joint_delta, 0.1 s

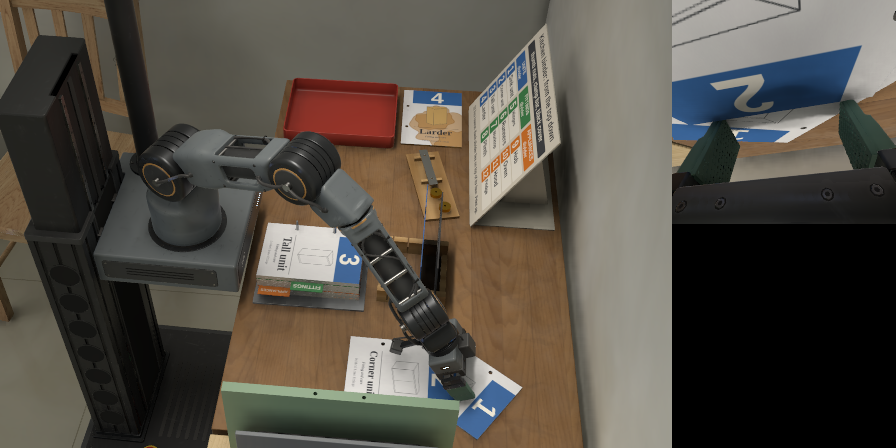R joints 24 60 80 42 18 -62, 633 -217 26, 47 1 -88, -1 100 1, 94. Torso joints 519. Base. Camera 502 -1217 1464, -8 68 -73, 99 12 0

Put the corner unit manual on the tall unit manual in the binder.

R515462585612476369500
